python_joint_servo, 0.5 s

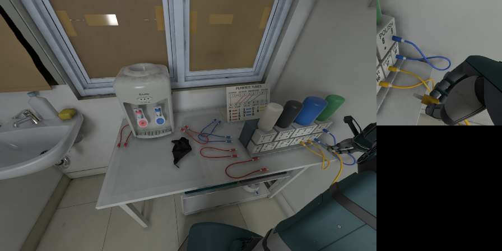R joints 45 20 93 33 44, 521 -408 921, 36 23 -90, 19 -97 -17, 8, tips 15 33 124, 20 57 126, 3 56 125. Torso joints 437. Base. Camera 22 189 1397, 73 15 -66, 20 -98 0
arm.servo_j([0.780, 0.351, 1.620, 0.568, 0.772])
arm.gripper.move(0.008)
arm.move_thumb(0.015, 0.033, 0.124)
arm.move_index(0.020, 0.057, 0.126)
arm.move_middle(0.003, 0.056, 0.125)
torso.move(0.437)
base.move(0.000, 0.000, 0.000)

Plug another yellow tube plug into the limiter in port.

arm.servo_j([0.701, 0.577, 1.590, 0.346, 0.776])
arm.gripper.move(0.000)
arm.move_thumb(0.017, 0.049, 0.119)
arm.move_index(0.020, 0.047, 0.122)
arm.move_middle(0.004, 0.050, 0.123)
base.move(0.000, 0.000, 0.001)
